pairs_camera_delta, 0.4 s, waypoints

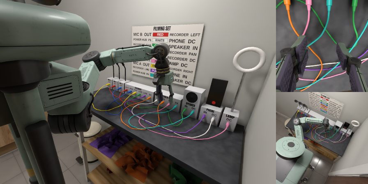R 143 40 700, 16 91 38, 78 12 -61, 50. Base. Camera 1252, 3 -93 -37

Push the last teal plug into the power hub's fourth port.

position x=-67 y=-12 z=-29 rotation rx=+4.4 ry=-1.8 rz=+4.8 | base forward=+0 left=+0 turn_left=+0.0
